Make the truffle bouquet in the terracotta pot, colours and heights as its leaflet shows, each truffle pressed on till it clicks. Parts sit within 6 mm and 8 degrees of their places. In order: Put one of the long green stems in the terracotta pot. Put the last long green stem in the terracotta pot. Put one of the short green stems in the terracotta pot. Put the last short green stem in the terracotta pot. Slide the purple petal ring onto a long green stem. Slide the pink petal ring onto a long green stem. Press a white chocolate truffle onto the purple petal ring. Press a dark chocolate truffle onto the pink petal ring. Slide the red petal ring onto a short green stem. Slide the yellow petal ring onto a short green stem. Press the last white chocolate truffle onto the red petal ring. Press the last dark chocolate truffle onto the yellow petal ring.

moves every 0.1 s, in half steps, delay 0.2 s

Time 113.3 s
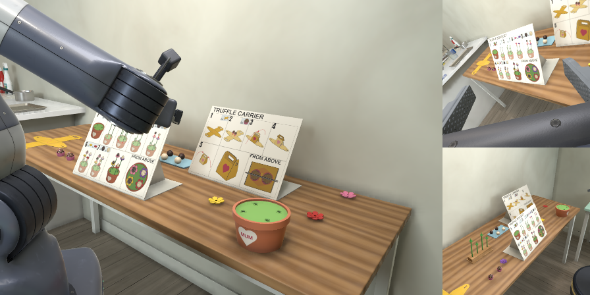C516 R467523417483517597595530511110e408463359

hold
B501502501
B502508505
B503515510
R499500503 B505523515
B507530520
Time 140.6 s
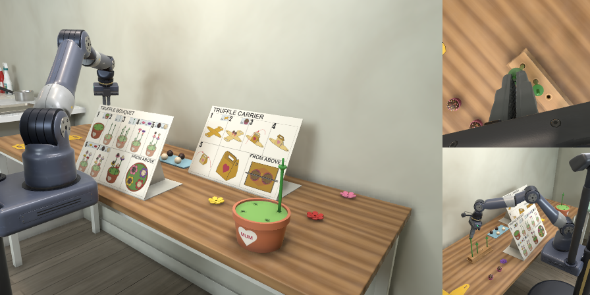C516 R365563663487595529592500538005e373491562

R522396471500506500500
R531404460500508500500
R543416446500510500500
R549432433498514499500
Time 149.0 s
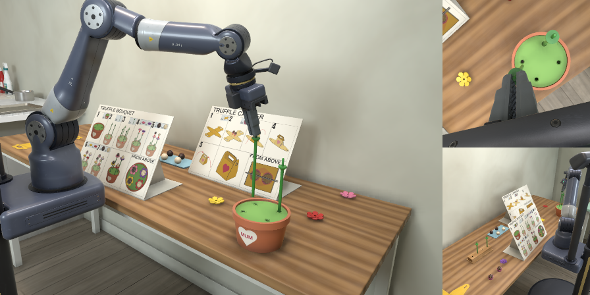C516 R527547458528595516548500412005e431478476

R501524503
R500528500
R498532499
R497536501
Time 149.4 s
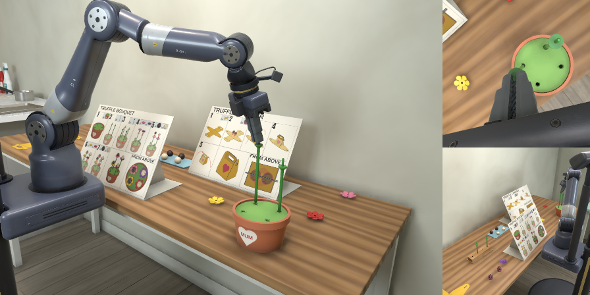C516 R529552459528595516548500412005e433479476

R497536501
R497530501
R498520499
R498508499
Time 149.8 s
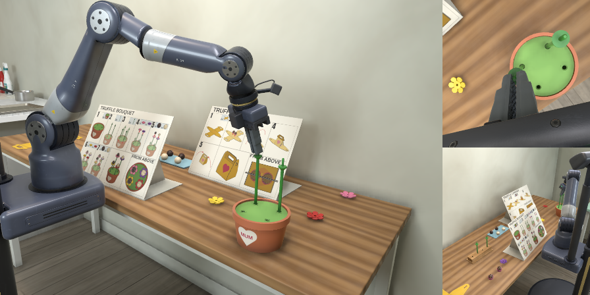C516 R529560459528595516548500412005e435481475

R497502501
hold
hold
R500498500500500500500
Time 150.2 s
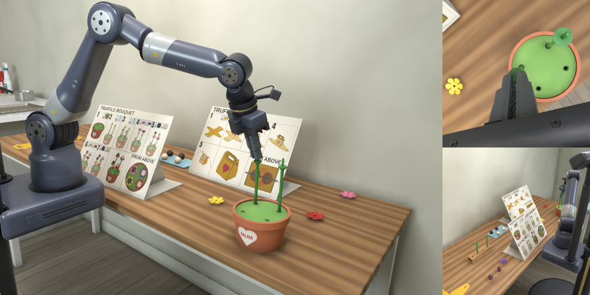C516 R529561459529594516548500412005e435481475

hold
hold
R497500501
R497500501500500500515
hold
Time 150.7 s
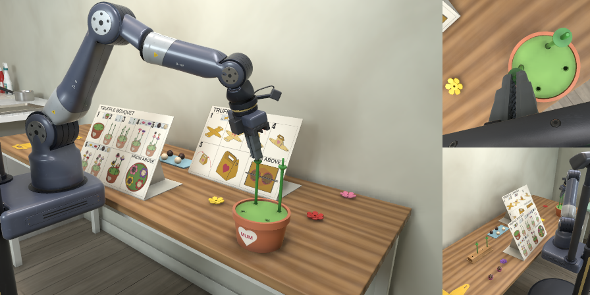C516 R529561459529594516548500412005e435481475

hold
hold
hold
R499486502
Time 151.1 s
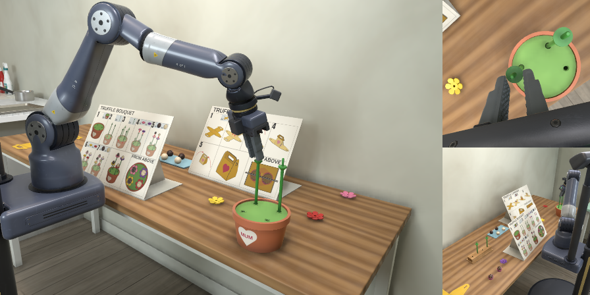C516 R529562459529594516548500412020e435481475

R499472502499500502510
R496456509
R490446517500496500500
R479456539500492500500
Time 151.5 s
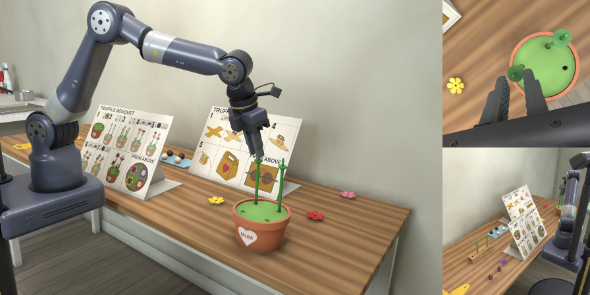C516 R529558459528595516548501412026e433480476

R469478565500488500500
R459496587500486500500
R453504595500484500500
R451506598500482500500
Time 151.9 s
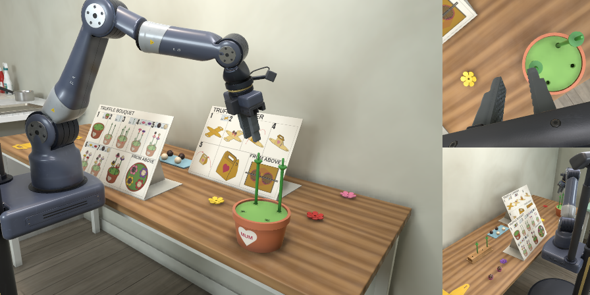C516 R524551470527595517554500416030e427474481

R451508598500482500500
R451508598500484500500
R451506598500484500500
R452506597502482501500
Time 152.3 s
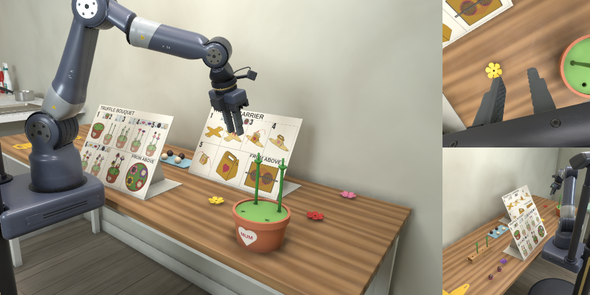C516 R513552492525595520564500424030e418469489

R450508600502482501500
R451508598500482500500
R452506597500482500500
R453506595502484501500
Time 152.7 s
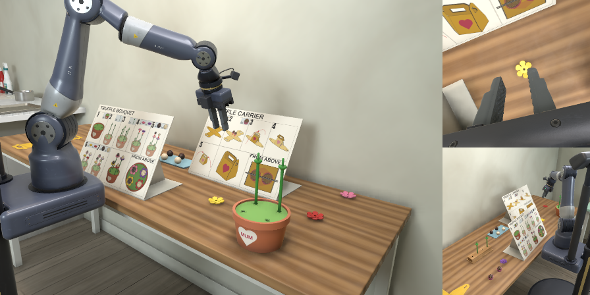C516 R503554514522595523574500433030e411466495

R452506597502484501500
R449506598502482501500
R445508596500482500500
R444508593500482500500
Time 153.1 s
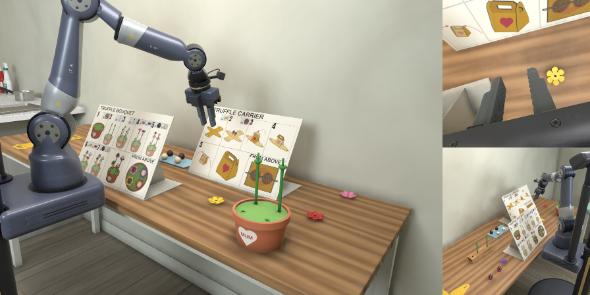C516 R492555535519595526582500443030e406465500

R442508590502482501500
R438506588502482501500
R434506588502482501500
R432506583502482501500
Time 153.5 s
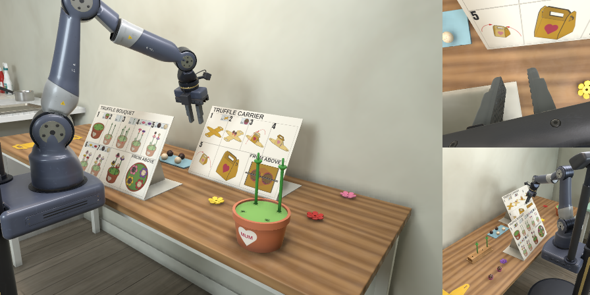C516 R480557556515595528589500454030e403465505

R430508582500482500500
R427508578500482500500
R424508577502482501500
R423506574502482501500
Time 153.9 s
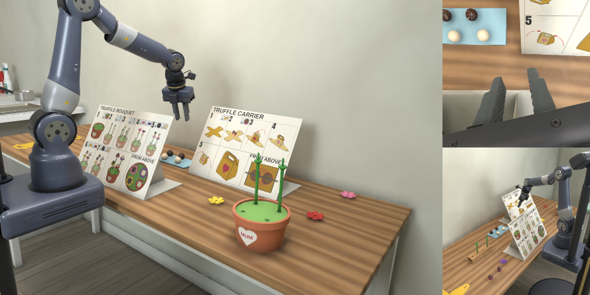C516 R465559575511595529594499467030e400465510

R422506571502484501500
R418506570502484501500
R416506569502482501500
R414506568500482500500
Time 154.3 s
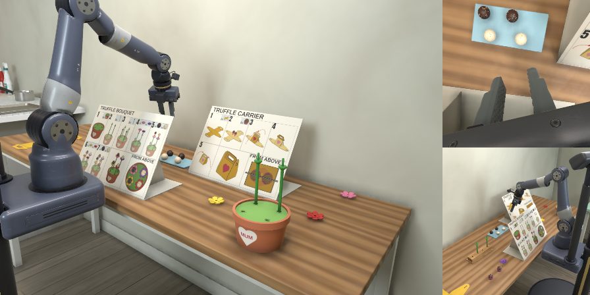C516 R447561592507595531598499479030e397466515

R415508566499482502500
R417508567501482503500
R417506567502482501500
R417506567502484501500
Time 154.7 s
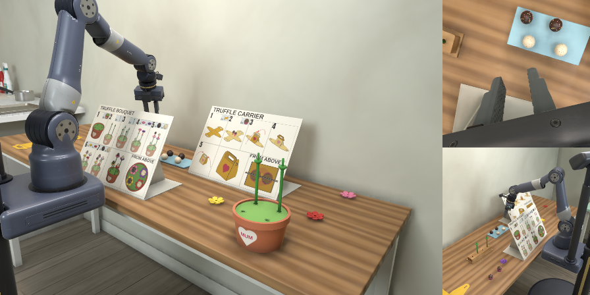C516 R429563607503595531600500493030e394467522

R417506567502484501500
R418506565500482500500
R418506565500482500500
R422510562501484503500
